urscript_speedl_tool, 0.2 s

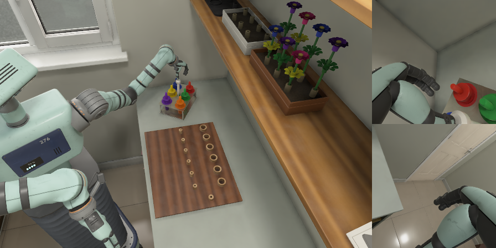R -209 733 243, 0 100 0, 66 0 -75, 81, tips 13 -10 103, 18 89 104, 3 90 105. L -18 884 1182, 0 100 0, -72 0 -70, 42, tips 13 -10 105, 18 -65 105, 4 -65 105. Base. Camera 1096, 1 74 67, 100 -1 0

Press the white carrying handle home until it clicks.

speedl(in_tool([-0.007, 0.000, 0.000, 0.00, 0.00, 0.00]), a=5) # right
rq_move(0) # right
set_thumb([0.000, 0.000, 0.000]) # right
set_index([0.000, 0.000, 0.000]) # right
set_middle([0.000, 0.000, 0.000]) # right
speedl(in_tool([0.000, 0.006, -0.005, 0.00, 0.00, 0.00]), a=5) # left
rq_move(130) # left
set_thumb([0.000, -0.008, -0.002]) # left
set_index([0.000, 0.000, 0.000]) # left
set_middle([0.000, 0.000, 0.000]) # left
set_base([0.000, 0.000, 0.00])
